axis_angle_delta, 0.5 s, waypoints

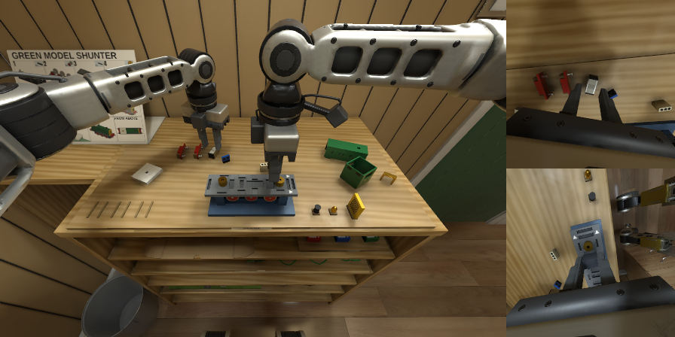R 388 -41 123, 0 0 -100, -100 0 0, 25. L 561 122 55, -1 0 -100, -31 -95 0, 32. Base. Head 0 45. Camera 122 0 394, 71 0 -71, 0 -100 0

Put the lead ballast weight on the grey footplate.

right position: 0.1 0.4 -0.1; rotation: 0.58 -0.52 0.62 0.4; gripper: 2.0
left position: 0.0 0.0 0.1; rotation: 0.46 -0.83 0.30 0.2
base: 0.0 0.0 0.0
